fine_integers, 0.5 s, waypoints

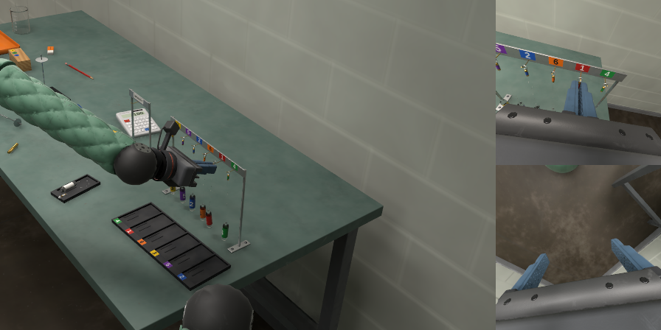R 641 23 213, 0 0 -100, 0 100 0, 110. L 597 695 206, 71 59 -38, 64 -77 1, 3. Camera 644 -521 998, 3 84 -54, 100 1 7
64129,2298,21260,-5,-31393,35,11000,59664,69460,20601,-21909,-8000,-14803,342

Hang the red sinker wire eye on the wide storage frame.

64108,2272,21275,-2,-31390,37,11000,60090,69783,20067,-21906,-8003,-14801,499
